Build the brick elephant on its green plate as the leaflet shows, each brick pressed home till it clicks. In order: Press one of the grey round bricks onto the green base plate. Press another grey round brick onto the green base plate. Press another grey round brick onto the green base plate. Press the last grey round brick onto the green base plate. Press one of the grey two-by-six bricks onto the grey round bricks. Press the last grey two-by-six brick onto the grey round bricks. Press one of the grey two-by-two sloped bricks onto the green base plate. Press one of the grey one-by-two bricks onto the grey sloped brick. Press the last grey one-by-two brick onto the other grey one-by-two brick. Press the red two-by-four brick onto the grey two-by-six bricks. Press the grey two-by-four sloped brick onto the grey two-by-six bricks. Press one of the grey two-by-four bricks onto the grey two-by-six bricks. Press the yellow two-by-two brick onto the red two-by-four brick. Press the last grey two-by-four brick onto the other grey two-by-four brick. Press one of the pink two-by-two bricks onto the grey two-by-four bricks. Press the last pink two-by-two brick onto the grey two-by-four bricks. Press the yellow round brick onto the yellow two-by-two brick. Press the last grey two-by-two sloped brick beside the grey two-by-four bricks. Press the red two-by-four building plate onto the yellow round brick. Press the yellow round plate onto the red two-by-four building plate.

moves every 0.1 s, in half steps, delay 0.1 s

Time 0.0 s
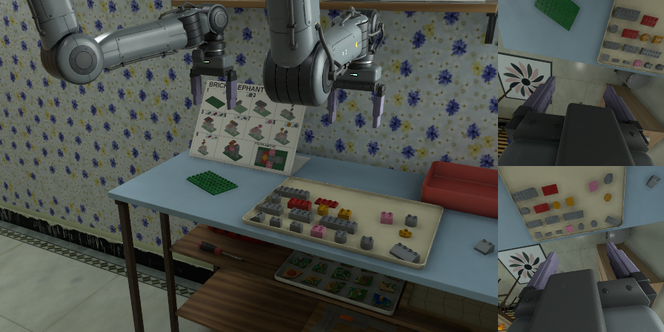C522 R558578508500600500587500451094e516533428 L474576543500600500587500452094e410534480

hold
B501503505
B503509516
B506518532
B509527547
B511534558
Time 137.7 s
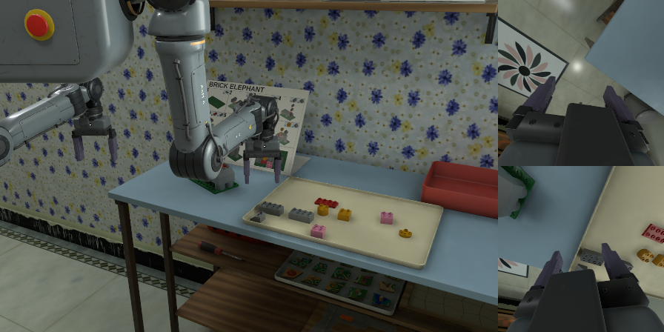C522 R510638551499600500600501494076e469584471 L381626575500600500600500492094e348583491

R558512446500534500500
R558512446500534498500
R556512447500536498500
R556514449500534500500
R551516453498530500500
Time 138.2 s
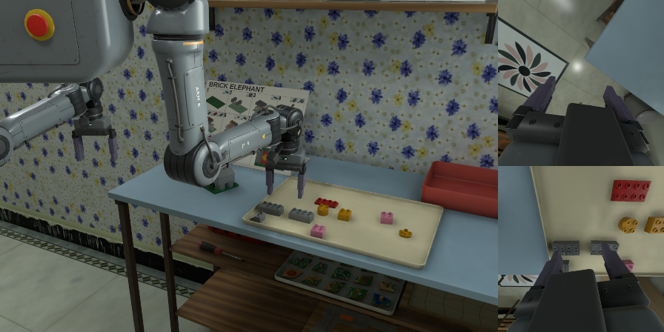C522 R526641536499600500592501462076e468584467 L381626574500600500600500492094e348583491

R542516463498524500500
R531518472500518498500
R518518482500512498500
R507512491500506500500
hold
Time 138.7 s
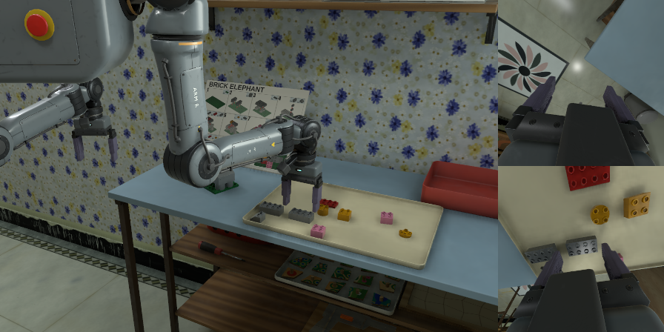C522 R532645530500600500587500450076e468584468 L381626574500600500600500492094e348583491

hold
R500500500
hold
R500512500
R500524502
R500528502
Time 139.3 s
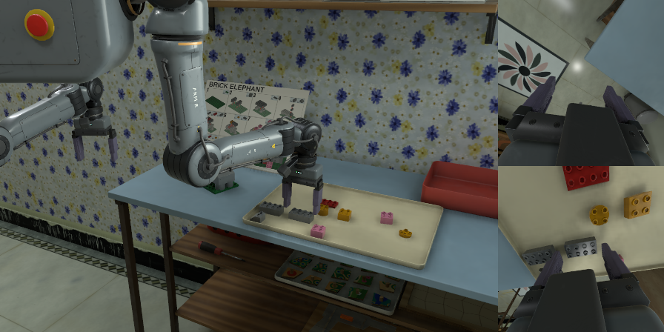C522 R532648531500600500587500450076e467584469 L381626575500600500600500492094e348583491

R500524500
R500518498
R500512500
hold
hold
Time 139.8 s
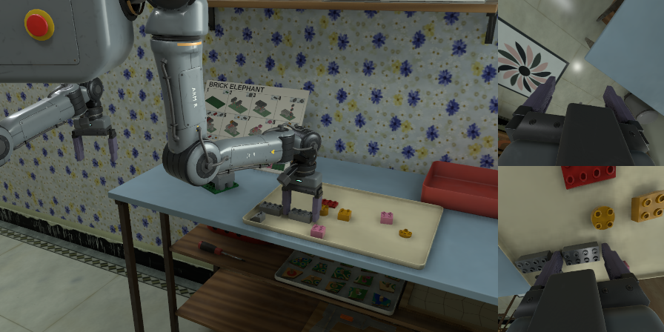C522 R532652531500600500587500450076e467584470 L381626575500600500600500492094e348583491

R502500500500500500460
R500500498500500500460
R500500500500500500460
hold
R500500500500500500460
R500500500500500500490
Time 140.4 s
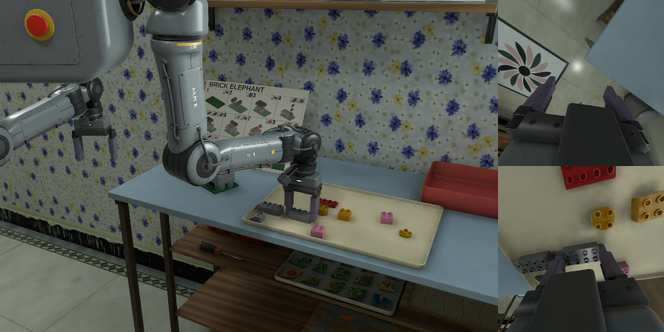C522 R532652531500600500587500450062e467584470 L381626575500600500600500492094e348583491

R500500500500500500490
R500500500500500500490
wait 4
R498480502500498500500
R491460507500496500500
R477452523500488500500
R459454541500478500500
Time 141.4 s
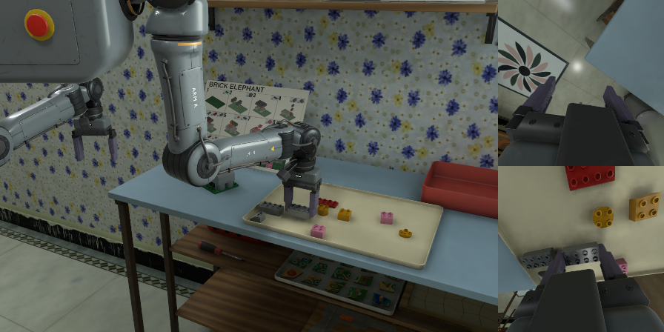C522 R531647532500600500588500453062e467584468 L381626575500600500600500492094e348583491

R443462558500472500500
R434474565500466500500
R432482569500464500500
R430484569500464502500
R430484569500464502500
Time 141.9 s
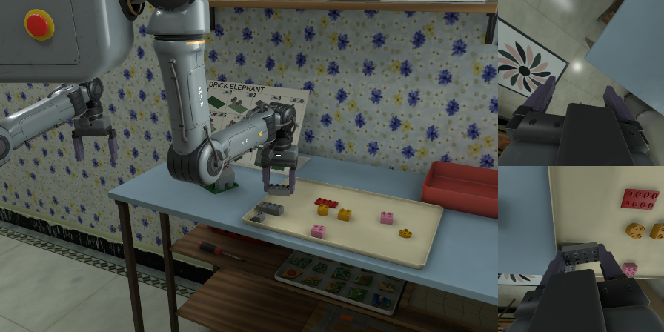C522 R514638549501600500598499481062e470584471 L381626574500600500600500492094e348583491

R430484569500464500500
R430484569500464500500
R430486569500464502500
R430486569500464502500
R430484569502464502500
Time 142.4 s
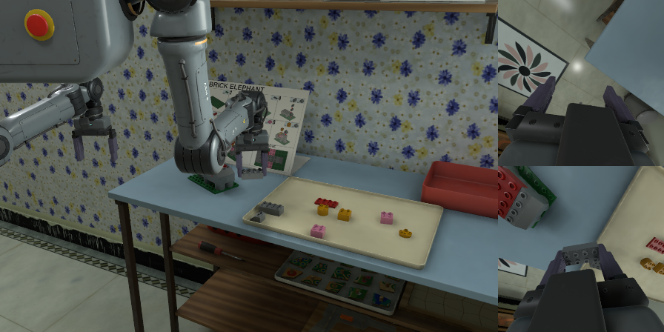C522 R494634568500600499599500516062e470583482 L381626575500600500600500492094e348583491

R430484569502466500500
R430486569500466500500
R432488569500464500500
R434490567500466502500
R441500558500470502500
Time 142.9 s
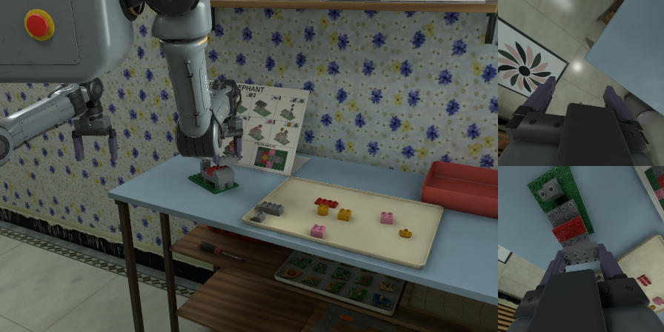C522 R473630589500600499586500551062e467578499 L381626575500600500600500492094e348583491

R451512546502474500500
R469522528502484500500
R484526514500492500500
R495516505
R498504502
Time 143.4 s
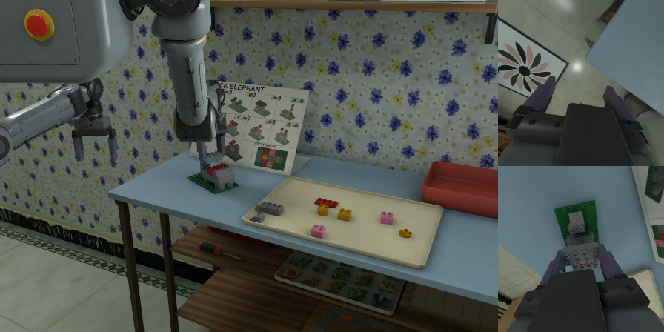C522 R466635596500600499578500562062e466574506 L381626575500600500600500492094e348583491

hold
hold
R500512500
R502524500
R502526498
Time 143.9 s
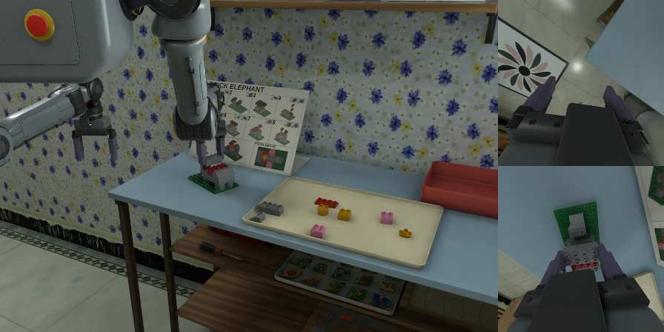C522 R466639596500600500578500562062e466574506 L381626575500600500600500492094e348583491

R502518498
R502512498
R502506500
hold
R500500500
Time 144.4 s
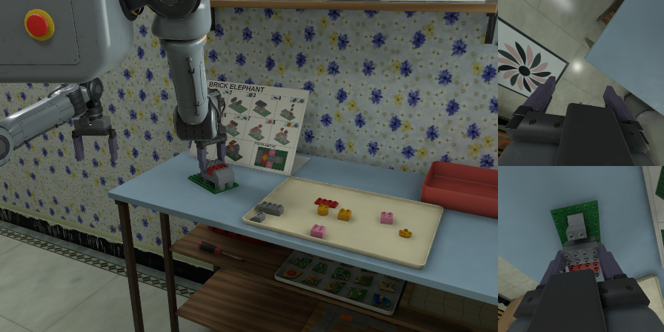C522 R466641596500600500578500562062e466574506 L381626575500600500600500492094e348583491

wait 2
R500502500
R500504500
R500506500
R500506498
R500510496
R499518494
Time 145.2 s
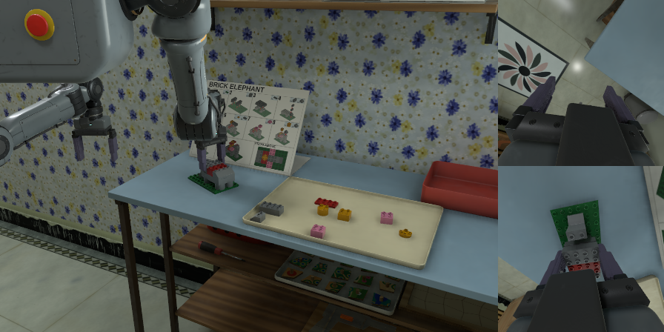C522 R466641596500600500578500562062e466574506 L381626575500600500600500492094e348583491

R499526490
R499532488
R499528488
hold
hold
R499514494
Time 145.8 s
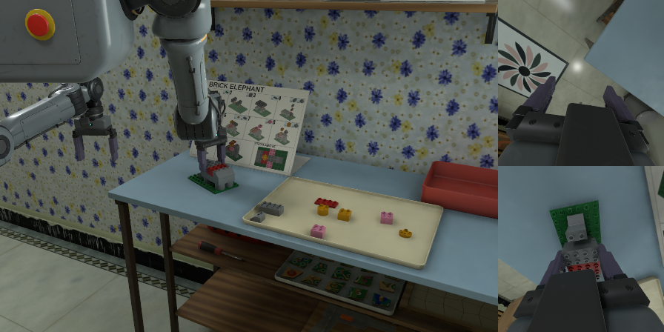C522 R466642596500600500578500562062e466574506 L381626575500600500600500492094e348583491

R500504498500500500510
R500502500
hold
hold
hold
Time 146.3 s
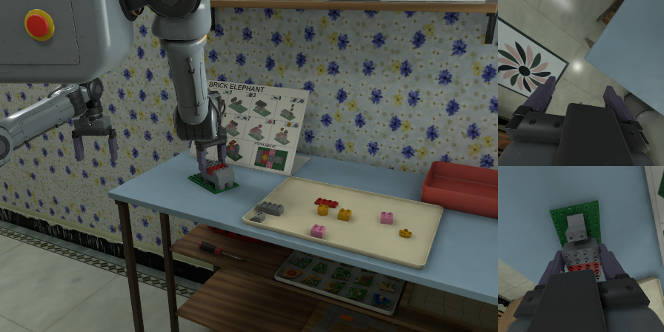C522 R466643596500600500578500562072e466574506 L381625575500600500600500492094e348583491

hold
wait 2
R500478500
R502456498500498500472
R509448493
R520450485498498500500
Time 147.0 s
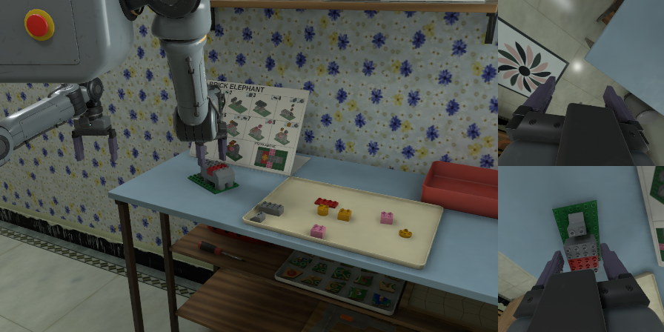C522 R467635595500600500578500563072e466575505 L381625575500600500600500492094e348583491

R543464470498494500500
R565482458500492500500
R580498448500490500500
R584508443500488500500
R585512441500488500500
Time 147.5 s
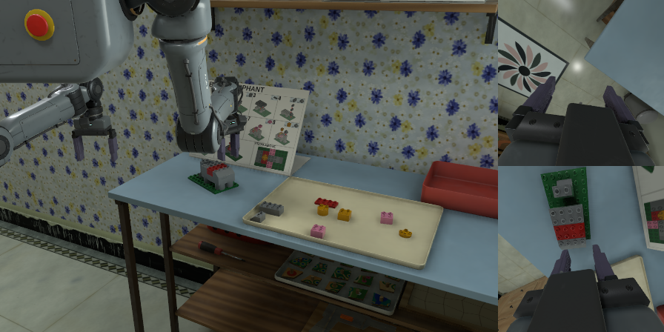C522 R485630584500600500572500569044e469579494 L381626575500600500600500492094e348583491

R585514441500488500500
R586514443500488500500
R586514443500488500500
R588514443498488498500
R587514441498488498500
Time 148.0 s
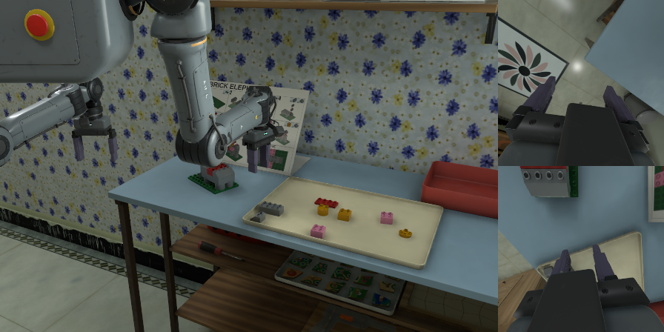C522 R508634567500600500564500577044e472582485 L381626575500600500600500492094e348583491

R587514441500488500500
R586514443500488500500
R584514443500490500500
R586512443500490500500
R585512441500488498500
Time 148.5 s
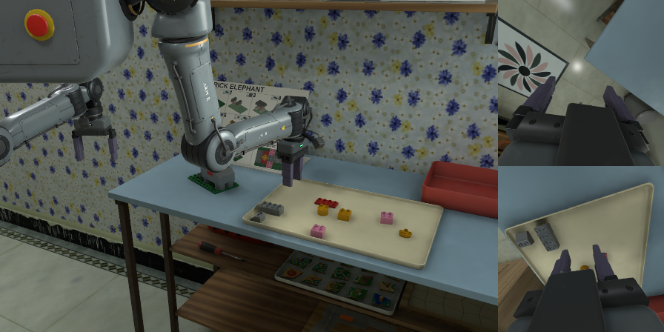C522 R532638551499600500555500584044e476582482 L381626575500600500600500492094e348583491

R587512441500488498500
R585514441500488500500
R584514445500488500500
R574516450500490500500
R563516458500492500500
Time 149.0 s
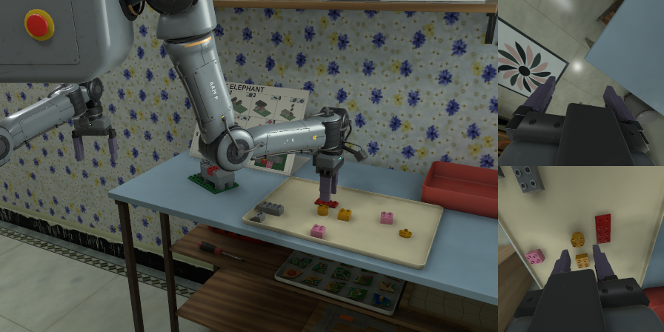C522 R557642534499600500544500590044e487580481 L381626575500600500600500492094e348583491

R545518470500494498500
R526518483500496498500
R511512491
hold
hold
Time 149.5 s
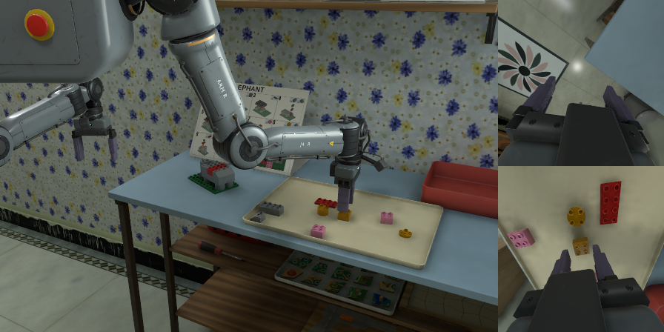C522 R562645531500600500542500591044e492579479 L381626575500600500600500492094e348583491

hold
R500514500
R500526502
R500528500e504500498
R500524500
R498518500
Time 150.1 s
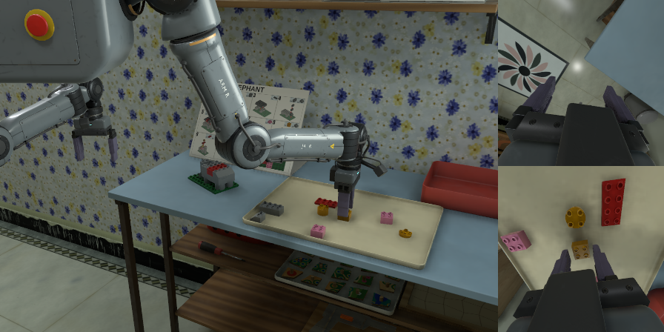C522 R562650531500600500542500591044e493579478 L381626575500600500600500492094e348583491

R500510500
hold
hold
R500500500500500500460
R500502500500500500460
R500500500500500500460
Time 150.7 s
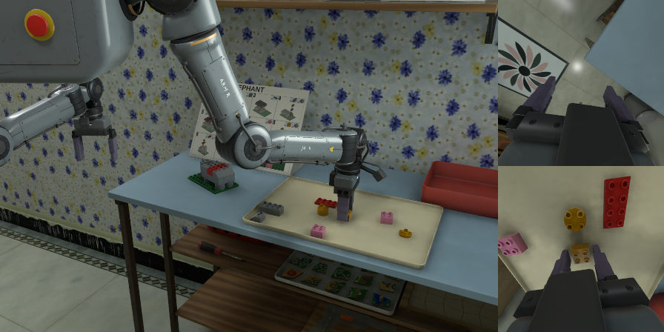C522 R562652531500600500542500591044e494579478 L381626575500600500600500492094e348583491

hold
R500500500500500500467
hold
hold
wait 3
R496482502
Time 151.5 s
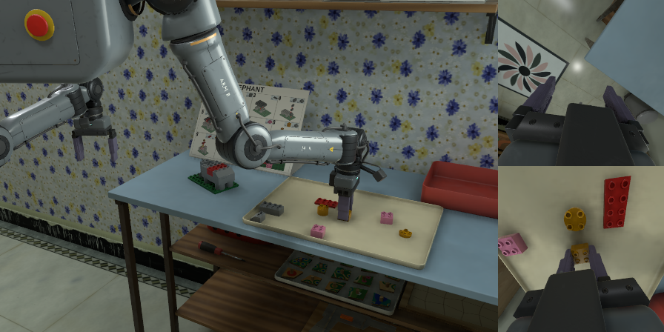C522 R562652531500600500542500591030e494579478 L381626575500600500600500492094e348583491

R491462507
R472454520500504500500
R451456530500508500500
R431466543500510502500
R420478550498512502500
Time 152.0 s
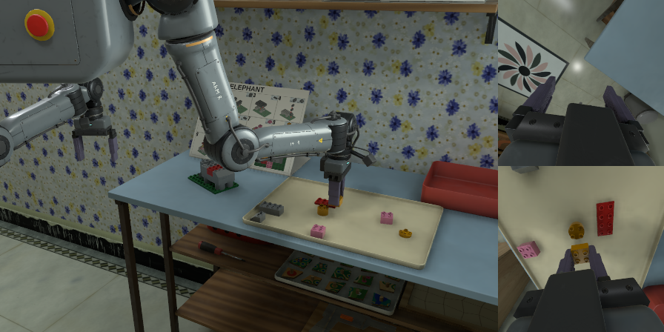C522 R552641537500600500546500589030e484581480 L381626575500600500600500492094e348583491

R416484555498512500500
R416488555500512500500
R416490553500512500500
R416490553500512500500
R414490555500512502500
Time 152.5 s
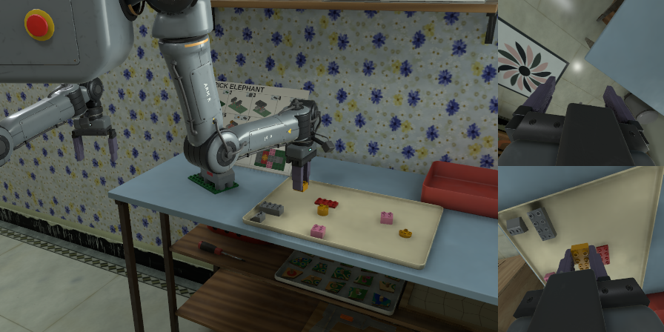C522 R526637554500600499558500582030e475583481 L381626575500600500600500492094e348583491

R414490555500512502500
R416488557502512500500
R416488555502512500500
R416488555500512500500
R416488555500514500500
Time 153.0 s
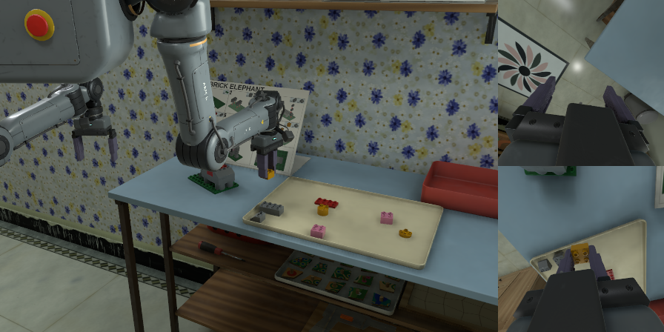C522 R505635568500600500566500575030e471582484 L381626574500600500600500492094e348583491

R416488555500514502500
R414490555500512502500
R414490553500512500500
R418490553500512500500
R427496547500510500500
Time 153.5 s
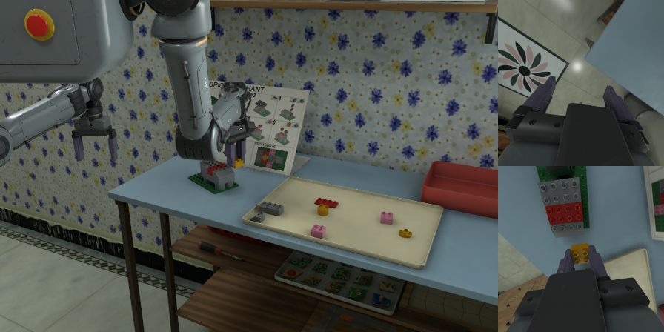C522 R479632584500600500576500566030e469580493 L381626575500600500600500492094e348583491

R438502540500508500500
R457510528500506502500
R474516515
R489512507
hold
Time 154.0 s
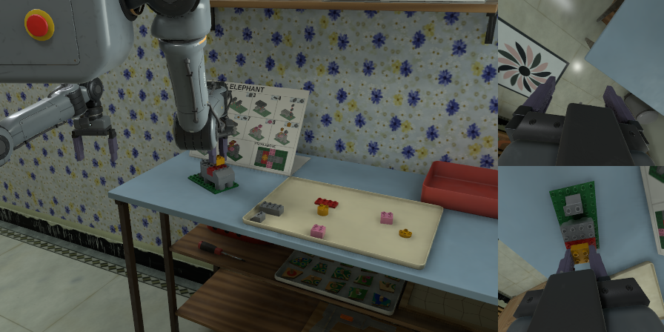C522 R471634590500600500578501563030e467578499 L381626575500600500600500492094e348583491

hold
hold
R500504498500502500500
R500510500
R502510500
R502508500
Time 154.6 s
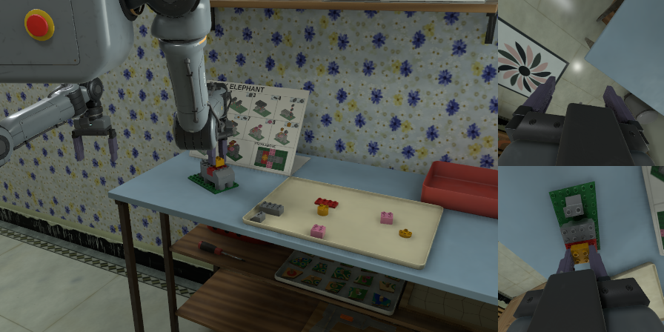C522 R471636590500600500578501562030e467578499 L381626575500600500600500492094e348583491

R500508500
R500508500
R500508498
R500512496
R499516494
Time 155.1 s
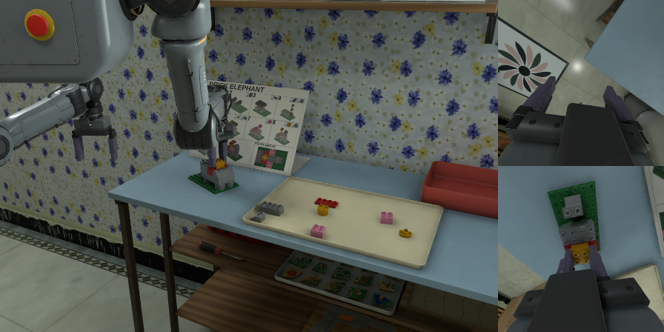C522 R471637590500600500578500562030e467578499 L381626575500600500600500492094e348583491

R499518494
R499516494
hold
R499516494500500500500
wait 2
R500510496
R500504498500500500510
R500502500
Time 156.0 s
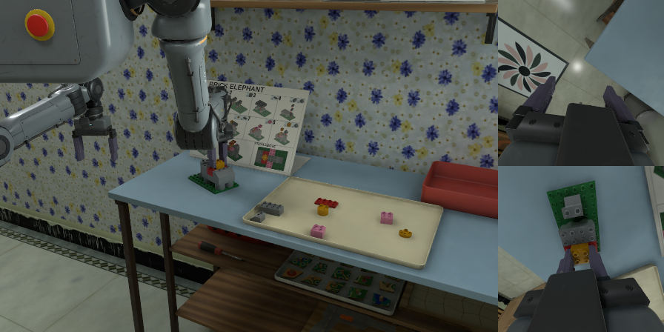C522 R471637590500600500578500562030e467578499 L381626575500600500600500492094e348583491

hold
hold
hold
hold
hold
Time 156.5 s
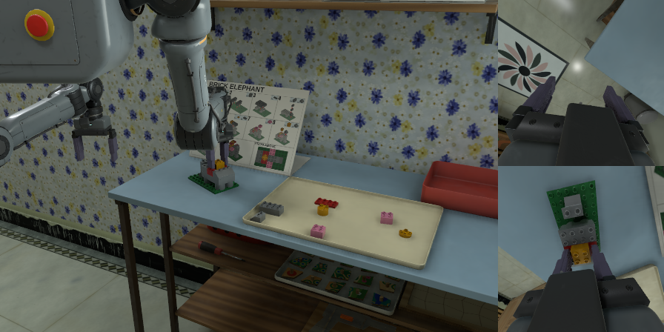C522 R471638590500600500578500562040e467578499 L381626575500600500600500492094e348583491

hold
R500482500
R502464498500500500504
R510460487500496500500
R521466475500494500500
R535482457500490500500
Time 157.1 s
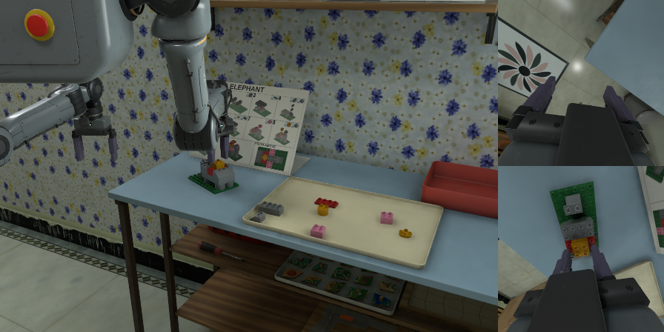C522 R473630587500600500577500564044e467579497 L381626575500600500600500492094e348583491

R547498444500486500500
R556512433498484500500
R560520430498482500500
R560524430500482500500
R560526428500482500500
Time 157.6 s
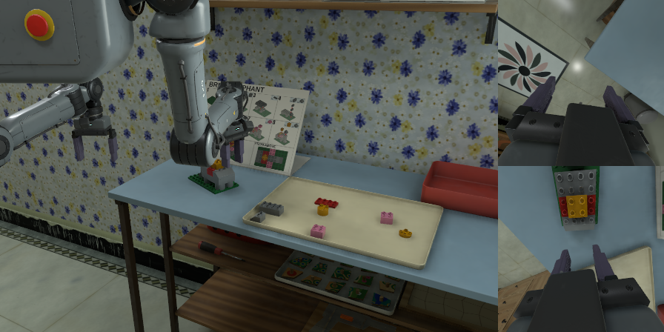C522 R489633569500600500566500575044e466583482 L381626575500600500600500492094e348583491

R560526428500482500500
R560524430500482500500
R560524430500482498500
R558526432500484498500
R551526441500486500500
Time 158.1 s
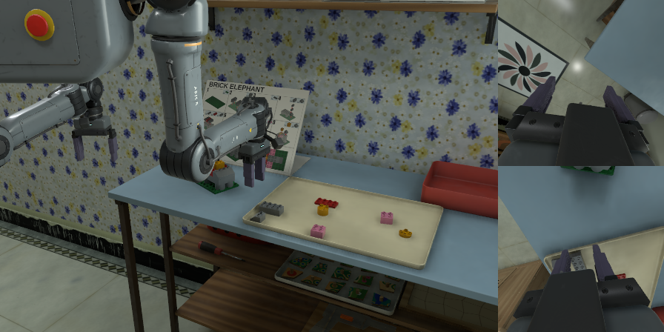C522 R503639551500600500553500585044e464584470 L381626575500600500600500492094e348583491

R540526453500488500500
R526524469500492500500
R516520480500496500500
R507512491
hold
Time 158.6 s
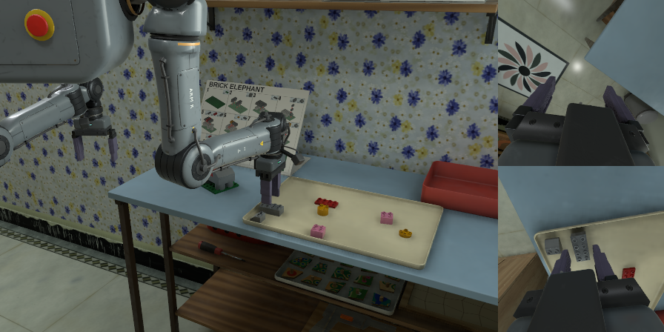C522 R512645541500600500546500589044e464585466 L381626574500600500600500492094e348583491

hold
hold
R500512500
R500524500
R500528500
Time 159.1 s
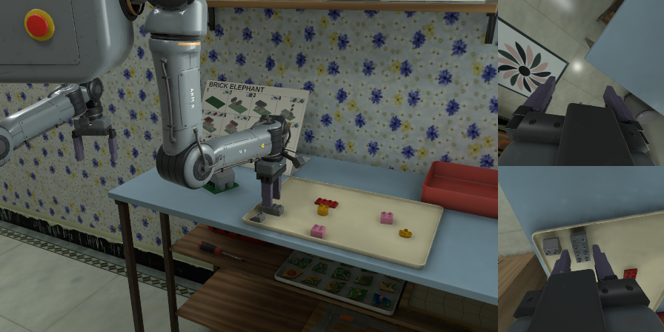C522 R512649541500600500546500589044e465585466 L381626575500600500600500492094e348583491

R500524500
R500518500
R500512500
hold
hold
